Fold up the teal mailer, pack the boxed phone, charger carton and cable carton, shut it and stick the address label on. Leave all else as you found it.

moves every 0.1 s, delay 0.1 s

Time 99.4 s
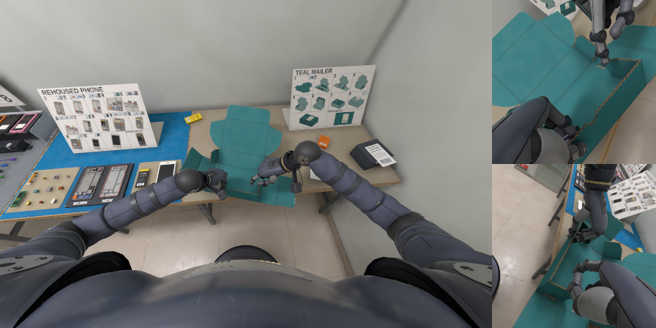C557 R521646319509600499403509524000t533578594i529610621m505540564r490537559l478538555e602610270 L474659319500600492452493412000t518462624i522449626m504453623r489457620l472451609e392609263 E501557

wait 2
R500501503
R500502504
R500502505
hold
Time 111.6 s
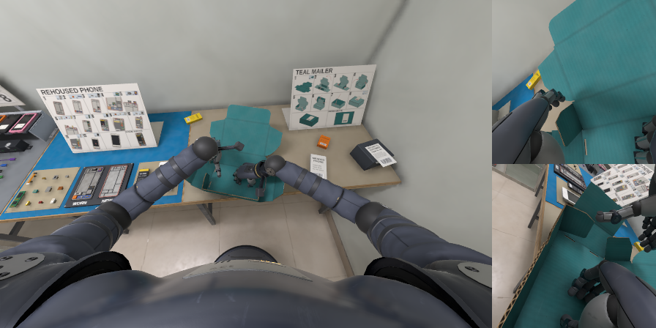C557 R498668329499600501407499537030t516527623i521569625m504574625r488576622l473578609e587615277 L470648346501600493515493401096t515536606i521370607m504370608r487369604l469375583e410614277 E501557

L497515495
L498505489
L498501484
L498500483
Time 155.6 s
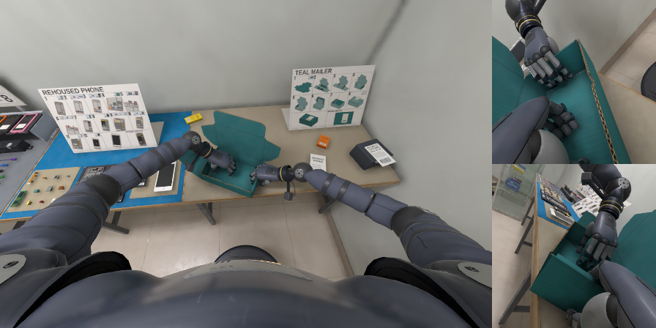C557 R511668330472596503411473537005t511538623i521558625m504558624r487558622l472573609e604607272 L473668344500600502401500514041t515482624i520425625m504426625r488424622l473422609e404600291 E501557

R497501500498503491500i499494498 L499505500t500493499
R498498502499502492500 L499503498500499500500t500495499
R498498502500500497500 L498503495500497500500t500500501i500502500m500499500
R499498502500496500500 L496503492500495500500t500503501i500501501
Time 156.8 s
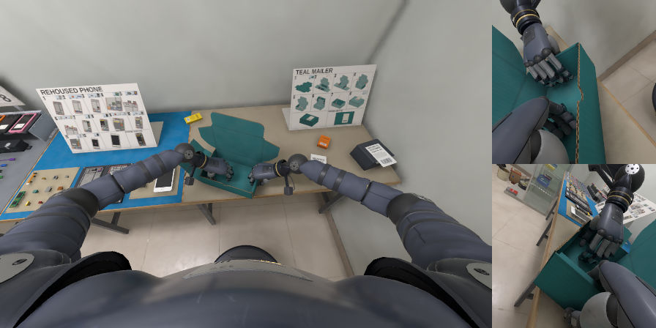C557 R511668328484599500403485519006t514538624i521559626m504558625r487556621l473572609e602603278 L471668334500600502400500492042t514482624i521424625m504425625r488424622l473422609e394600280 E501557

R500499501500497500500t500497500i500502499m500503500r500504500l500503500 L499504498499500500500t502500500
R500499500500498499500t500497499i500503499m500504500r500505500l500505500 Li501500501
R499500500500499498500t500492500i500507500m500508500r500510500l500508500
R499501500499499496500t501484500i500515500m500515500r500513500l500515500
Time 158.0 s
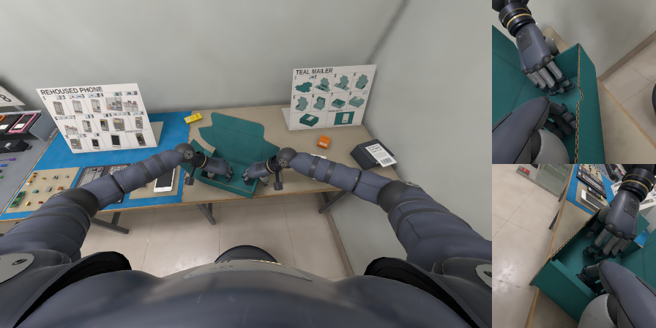C557 R511667329505600497402505520057t515510624i521582625m504583625r487583622l472588609e597600286 L471668334500600501400500492042t515481625i522424626m504425625r488424622l473422609e394600280 E501557

Li499500499
hold
R500503500m500500501 Lt500500499
R500506500
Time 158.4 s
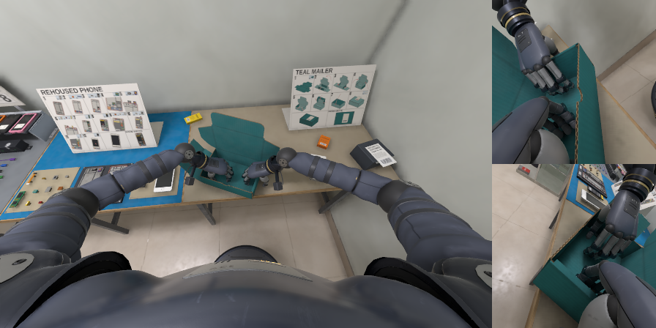C557 R510668329504600497402505519057t515510624i521582625m504583625r487583622l472586609e597600286 L471668334500600501400500492041t515481625i521425625m504425625r488424622l473422609e394600280 E501557

R500508500
R501511500 Lt501500500i500500501
R502512500i500502501
R503513499m500504502
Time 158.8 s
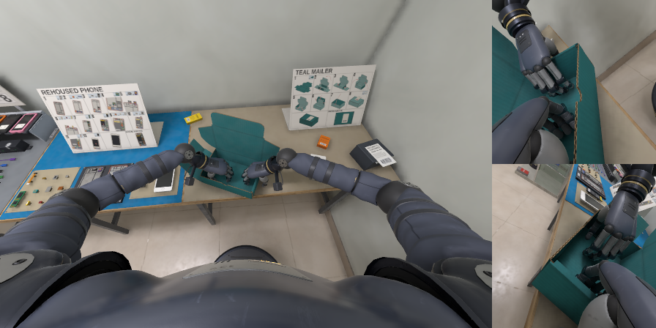C557 R510668329503600497402503519055t515510624i521581625m504580624r487583622l472586609e596601286 L471668335500600502400500492042t514482624i521425625m504425625r488424622l473422609e394600280 E501557

R503514499i500504501
Rm500505502
Ri500505501m500506502 Li501499500
Ri500506501m500507502
hold
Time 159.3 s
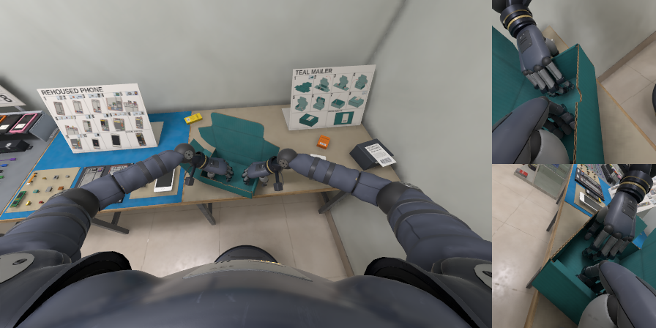C557 R510668330501600498402502520055t515510624i521580625m504580625r487583622l472586609e597601286 L471668335501600502400501492042t515482624i521425625m504424625r488424622l473422609e394600281 E501557

Ri499507500m500508502 L499497501t501506500i501493500m500495500r500495500l500495500
R502515499m500508502 L500484503501501500500i501492500
Ri499507500m500509502 L498473508501505500500i500495500
Ri499508501 L494472510500511500500t499501500i499500500
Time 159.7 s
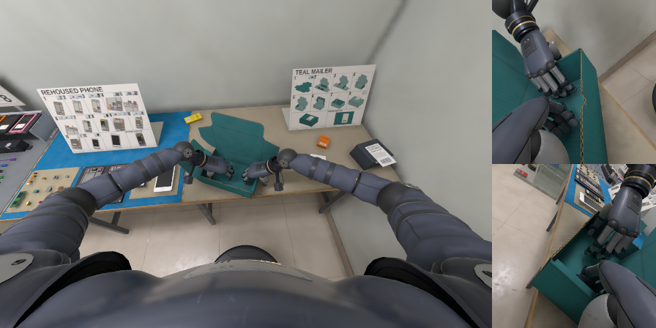C557 R510668330501600498402501520055t515510624i521581625m504580624r487583622l472586609e597601286 L471665335500600502400500493050t516486624i522420625m504421625r488421622l473418609e393599281 E501557

Rm500510503 L490475511499516500500
Ri499508501 L488477512499517500500
Ri499509501m500510503 L483476512499513499500t500502500i500498500m500498500r500497500l500497500
Rm500511502 L474474511498507496500
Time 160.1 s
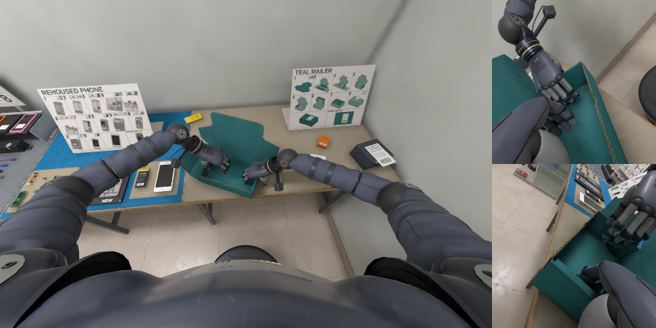C557 R510668330501600498402501520056t515510624i521581626m504581625r487583622l472586609e597601286 L467652339501600502401500516052t515487624i521420625m504419625r488420622l473417609e393594286 E501557

Ri499509500 L464473512498501493500m500498500
Rm500511502 L457475513498496492500e478484488
Ri499509499 L453479514499494491500t500501500
R501514500m500511502 L451483516499494490500
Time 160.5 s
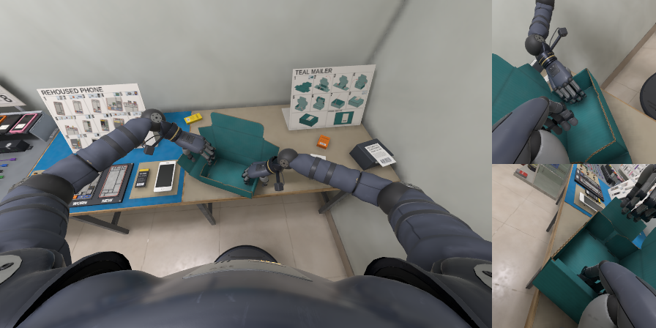C557 R510668330501600498402501520056t515510624i521581626m504582625r487583622l472586609e597601286 L451639343511599501402511516056t515489624i521418625m504417625r488417622l472414609e386588284 E501557

Ri499510499 L450490517498494489500
Ri499508500 L450497518498493489500
R501514499m499512503 L450507517498493489500
Ri500505500 L452518515499493490500
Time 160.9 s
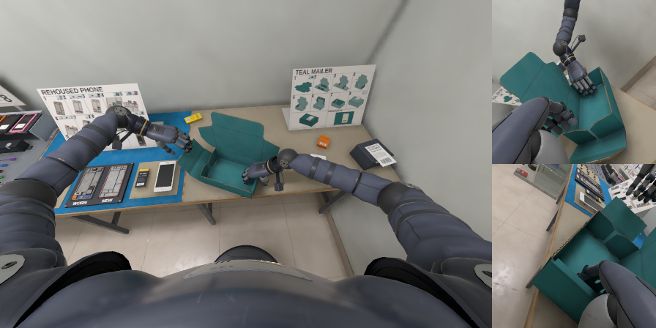C557 R510668330501600498402501520058t515510624i520586625m504582625r487583622l472586609e597601286 L430635350528596501404528506057t515489624i521418625m504417625r488417622l472414609e381586279 E501557

L460528509499494491500
Ri500504500m499512503 L471537502499495491500
L489538496499496494500e511513503
R501515500i501503501m499513503 L509533494499498498500e505511496
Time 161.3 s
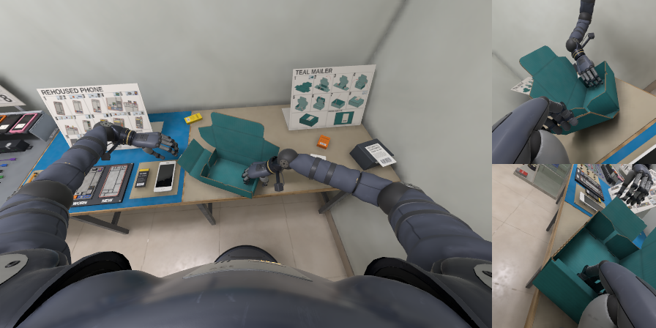C557 R510668330501600498402501520058t515510624i520585625m504582625r487583622l472586609e597601286 L416645352541591503409541498057t515489624i521418625m504417625r488417622l472414609e386590281 E501557

L515522496e503509495
Ri501503501m499514503 L509510499
Ri501502500m499513503 L501503502
L499502502
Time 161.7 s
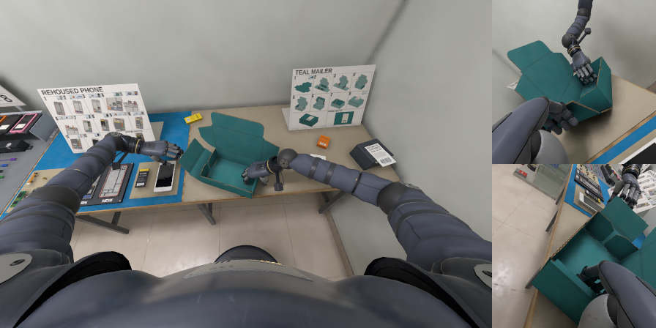C557 R509668330501600498402501520059t515510624i521584626m504585625r487583622l472586609e597601286 L420654349542591503409542497057t515489624i521418625m504417625r488417622l472414609e387594280 E501557

hold
Rm498510503
Ri500502500
L499502504
Ri500501500m498509503
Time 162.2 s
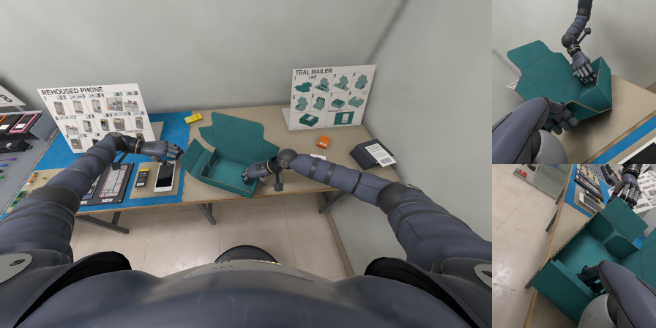C557 R509668330501600499402501520059t515510624i521585626m504585625r487583622l472586609e597601286 L420654349542591503409542497057t515489624i521418625m504417625r488417622l472414609e387594280 E501557

R503515499
Ri500501500 L500502503
Ri501500500m499509503
Ri500499500 L501501502t500499500r500501500l500501500
Rm499508503 L512496500500502499500i500501500m500501500
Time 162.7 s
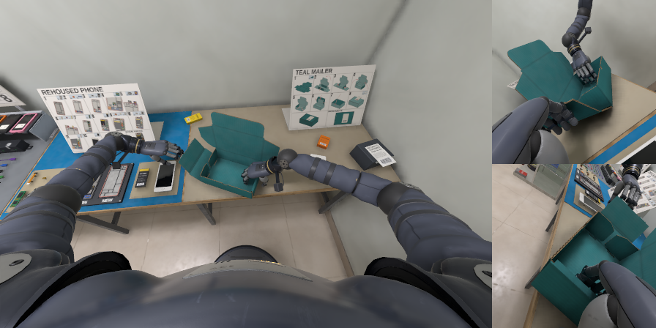C557 R509668330501600499402501519059t515510624i521585626m504584625r487583622l472586609e597601286 L420654350542591503409542497057t515489624i521418625m504417625r488417622l472414609e388594280 E501557

L524490497499503498500t500498500i500502500m500502500r500502500l500502500
L530487496499504498500t500494500i500503500
L530486496500504498500t501487499i500506499m500503499r500503500l500503500
L531486497500504498500t501479497i500511499m500506499r500502500l500502500
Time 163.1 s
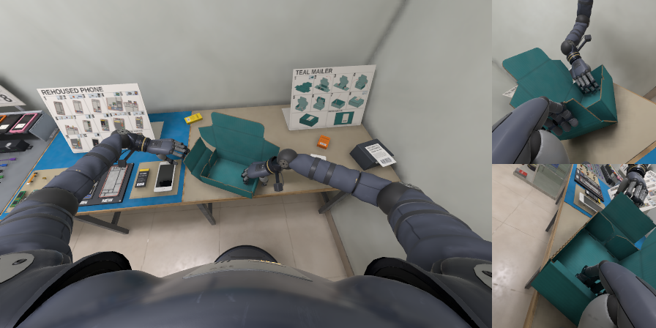C557 R509668330501600499402501519058t515510624i521584626m504584625r487583622l472586609e597601286 L430649348544590501410544501051t515485624i521420625m504419625r488419622l472417609e387595278 E501557

Ri500499499 L532487496499505498500t500502500i500499500m500499500e499498500
L538494495499507498500m500494501
Ri500501500 L540500496500508498500i501490501m500489502
L536504497500509498500m500495501
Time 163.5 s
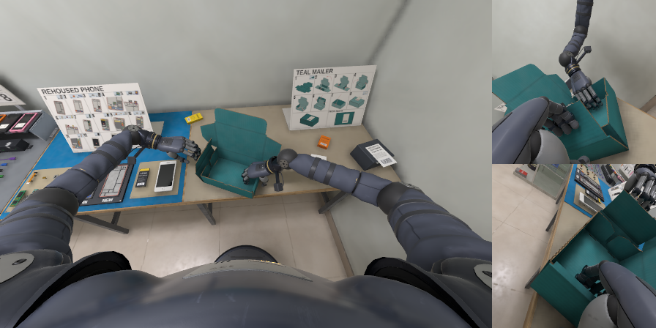C557 R510668330501600499402501520057t515510624i521583625m504583625r487583622l472586609e597601286 L445645345547588497412547508044t515482624i521423625m504422625r488420622l472419609e387595278 E501557

L531508498499510498500m500499500
L523512501499510499500m500502500
L518514503500510501500i500499500r500501500
L514514504501508504500
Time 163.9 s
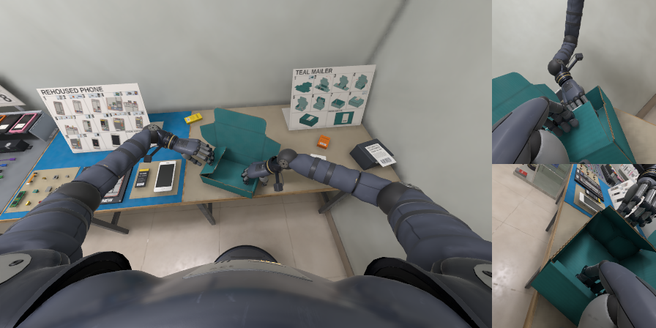C557 R510668330501600499402501519057t515510624i521582625m504583625r487583622l472586609e597601286 L456648344548587490415549521049t515485624i521421625m504421625r488420622l472419609e395598284 E501557

L510514503501505506500t500499500i500501500m500501500r500501500l500501500
L505512502502502508500t500495500i500502500r500501500
L503511501503501510500t500492500i499504500m500501500r500505500l500505500
Rm499508504 L502510501503500511500l500505500
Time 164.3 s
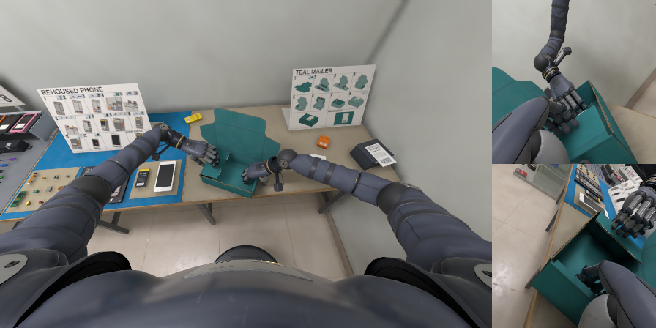C557 R509668330501600499402501519058t515510624i521582625m504584625r487583622l472586609e597601286 L459653344538592489413540528047t515484624i521422625m504422625r488422622l472419609e400599288 E501557

L502511501503500511500i500503500r500504500e495494501
L502510502503500511500t501494499l500502500
L501509502503500510500
L501509502503499509500t501494499i500503500m500503500r500503500l500503500
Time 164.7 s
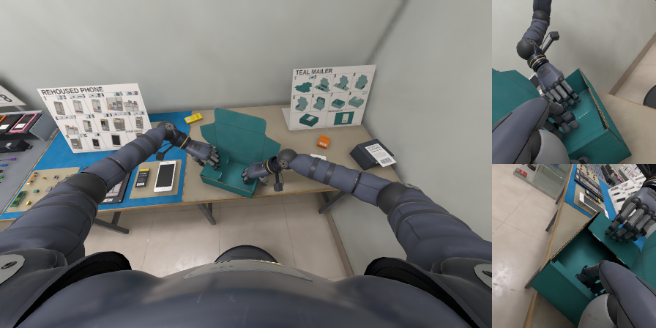C557 R509668330501600499402501519058t515510624i521583625m504583625r487583622l472586609e597601286 L459656344523597494407523530042t515480624i521425625m504423625r488426622l472424609e398596289 E501557

L500509502503499508500
L499509502502500507500t500495500m500503500
L499509502501500507500t500495500i500502500m500503500r500502500l500502500
R504516499m500508503 L499509502501500506500i500503500m500503500r500502500
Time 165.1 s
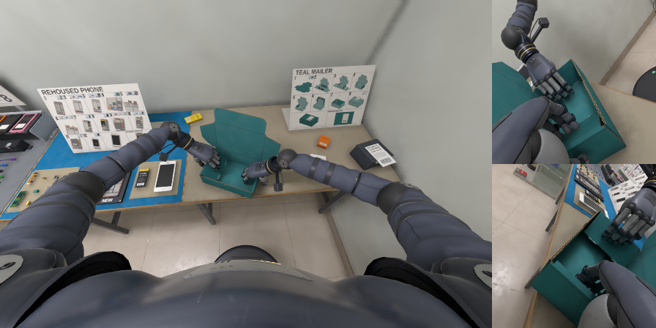C557 R509668330501600499402501520058t515510624i521583625m504583625r487583622l472586609e597601286 L459659345511599498405511530036t515477624i521427625m504425625r488429622l472427609e397595289 E501557

L499509502501500505500t500495499i500503499m500503500l500502500
L498510502501500504500i500503499l500502500
L498510503500500503500t500495499m500502500r500501500l500502500
L498512505500500503500i500502500r500502500
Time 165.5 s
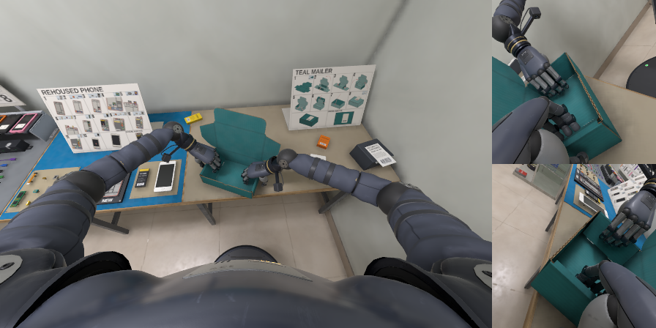C557 R509668330501600499402501520058t515510624i521583625m504583625r487583622l472586609e597601286 L458661345504600500405504531030t515474623i521430624m504428625r488430622l472429609e398595290 E501557

L499515508501501503500t500495499i500503500m500502500
L499516510501502502500t500495500i500504500m500502500r500502499l500501500
L499515511500502502500t500494500i500504500m500503500r500503499l500502500
L499511508500501502500t499494499i499506499
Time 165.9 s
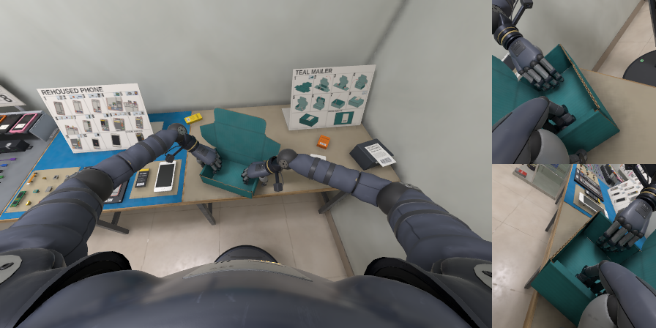C557 R509668330501600499402501520058t515510624i521583625m504583625r487583622l472586609e597601286 L458666347501600501405501532026t516471623i521431625m504430625r488432621l472430609e401596292 E501557

Lt499492498i499508499m500505499r500502500l500502500
Lt499490497i499509498
R503517499 Lt499489497r500502500
L496505505t499488497i500509498m500505499r500503500
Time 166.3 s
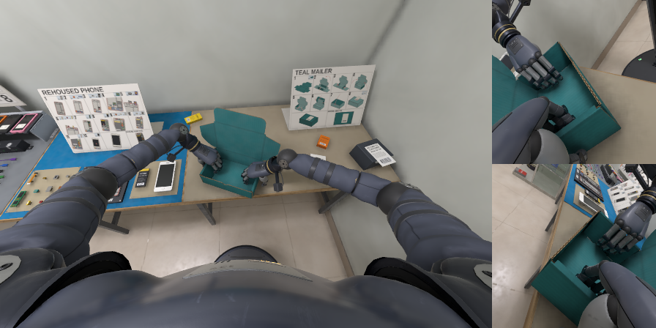C557 R509668330501600499402501520058t515510624i521583625m504584625r487583622l472586609e596602286 L458667348500600501406500534025t516471624i521431625m504430625r488432621l472433609e403597294 E501557

Rm499507504 L496504505t500488497i500510498
L496503505t500487496m500505499r500503499
Ri500500501 L496502505
L496501505t500485495i499512497m500506498r500504499
L496500505
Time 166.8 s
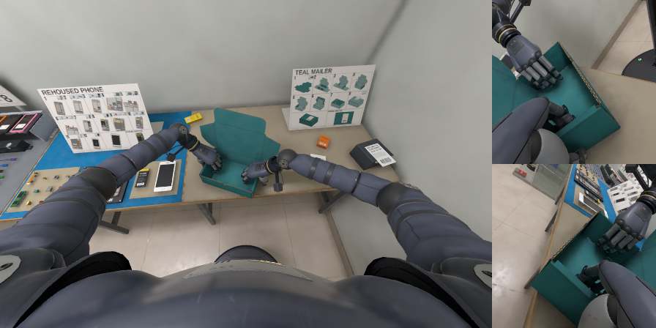C557 R509668330500600499402500520057t515510624i521583625m504583625r487583622l472586609e596602286 L458667348500600501406500534023t516469623i522431625m504431625r488432621l472433609e403596293 E501557

L496499505t500483494i499514496m500509497l501502500
Rm500508503 Lt500482494i499515496
Lt500481494
Ri500501499 Lt501480493i499515496m501509497r500505499
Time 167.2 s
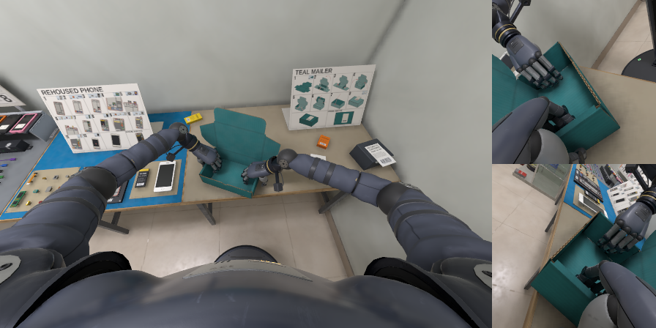C557 R509668330500600499402500520057t515510624i521582626m504583626r487583622l472586609e597601286 L458667348500600501406500534022t515469623i521432625m504431625r488432621l472434609e403596293 E501557

Lt501479493i499515496m501509498l500501500
Lt501479492i500515496m500509498r501504499l500502500
Lt501479491i500515495r501504499
Lt501478491i500515495m500509497r500504499l500503500
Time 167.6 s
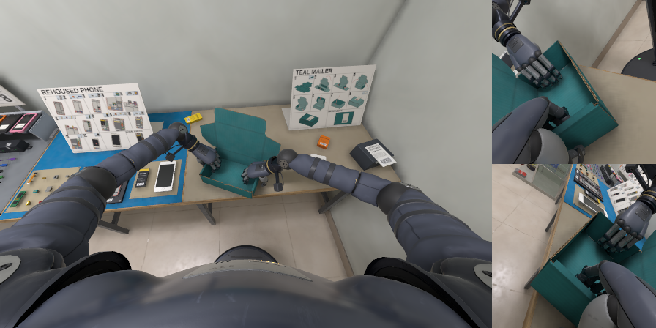C557 R509668330500600499402500520057t515510624i521583625m504583625r487583622l472586609e597601286 L457667348500600501406499534012t515464623i521437624m504436624r488436620l473436609e403596293 E501557

L501499502t502477490i499515495
Rm499509504 L503500501t502477490i499514495m501507497r500500501l500502500
L504502501t502476489i499514495m500507498r500500501l500502500
Ri500500501 L505503501t503474488r500501500l500502500
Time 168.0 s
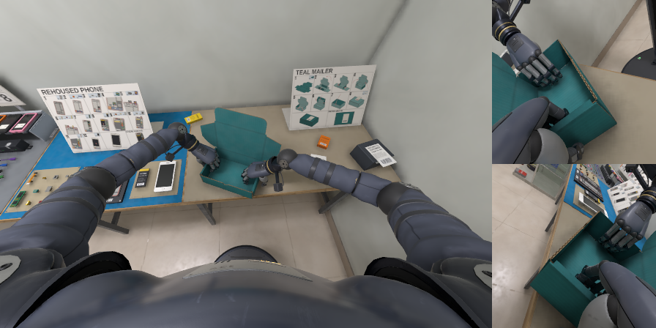C557 R509668330500600499402501520057t515510624i521583625m504582625r487583622l472586609e597601285 L457667348499600501406499533004t515461622i521442623m504441623r488439620l473439609e403596293 E501557

Rm499510504 L505504500t503472487i499515495m500507498r500502500l500502500
Ri500500501 L505505500t503470485i499515494m501508497r500502500l500502500
Lt504469484r500502500
Lt504468483i500516493r500502499
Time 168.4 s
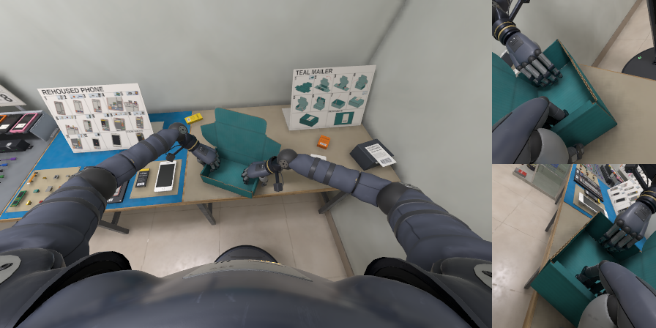C557 R509668330500600499402501520057t515510624i521583626m504582625r487583622l472586609e597602286 L457667349499600502406499533003t514462623i520444624m504443624r488441620l473441609e404596293 E501557

Ri500501500
Rm500511503 L505504501t504466482r500502500
L504502501
L504500501
L504498501t504466481i500517492m500508496r500503499
Ri500501499m499511503 L504496501
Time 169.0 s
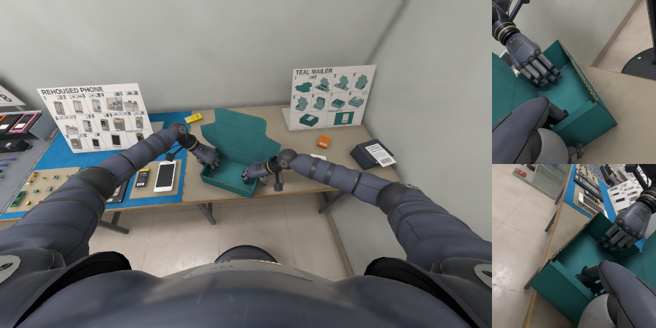C557 R509668330500600499402500520057t515510624i521583626m504582625r487583622l472586609e597601286 L457667348499600501406499533003t514462623i520444624m505443624r488442621l472442610e403596293 E501557

L503494501
R505516498m499512503 L503495501
hold
Lr501504499
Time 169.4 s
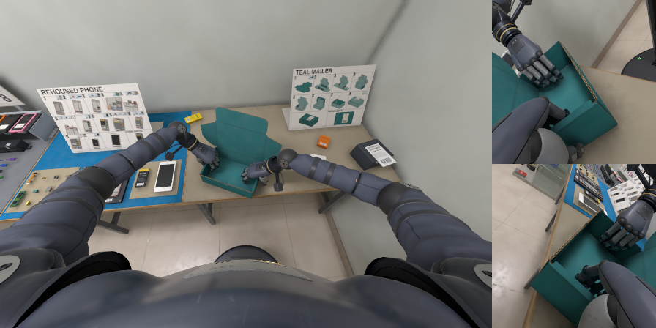C557 R509668330500600499402501520058t515510624i521584625m504583625r487583622l472586609e597601285 L457666348499600501406499533003t515462623i522444624m504443624r488442621l473442610e403596292 E501557

hold
Ri500500501
L502500502498500495500
R504515498i500499501 L502501502496499489500t504466482r500505498
L502502502496499486500l501503499
R504515498 L502502502495499486500
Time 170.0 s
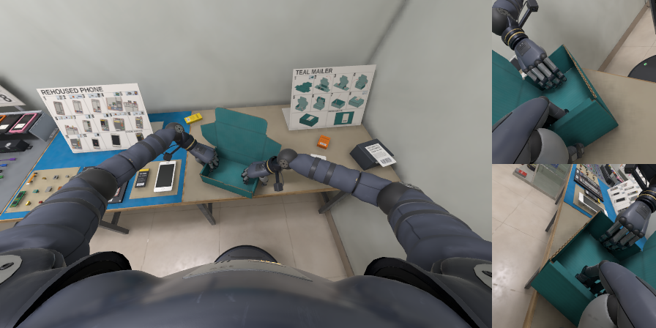C557 R509668330501600499402501520058t515510624i521584626m504583625r487583622l472586609e597601285 L457666348509600498406509532003t515462623i522444624m504443624r488442621l473441610e404597292 E501557

L502502502495499486500
Rm499512503 L502503503495499485500
R504515498 L503503503496499489500
L503503502498498494500i498515493m500507497
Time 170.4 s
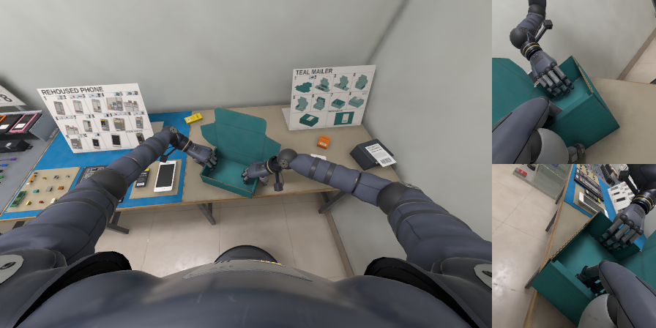C557 R510668330501600499402501520059t515510624i521584626m504584625r487583622l472586609e597601286 L457667349527596492409528532004t515463623i522445624m504444624r488443621l473439610e408600294 E501557

Ri500498499 L503503502m500506497l500505499
Ri500497499 Lr500505498
hold
Ri500500501m500510503
Ri500501500 Lt504466482r501506497l500503499
Ri500501500 L504505502t502473488i499511495m500504498r501505498
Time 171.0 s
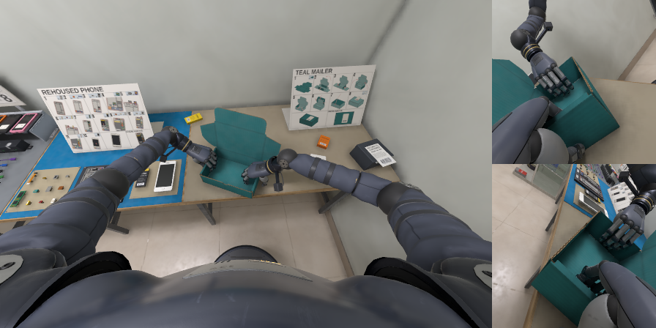C557 R510668330501600499402501520057t515510624i521582625m504584625r487583622l472586609e597601286 L457667349527596492410528533003t515463623i522444624m504444624r487443621l473439609e409599294 E501557

L504508503t501479492i499507497m500502499r501504498l500502500
L504510503t500484494i499505498m500501499l500501500
L504513503t502484494i499505498r500501500
R503516499 L504515502496497497500t501487495i499504498m500501499l499502500
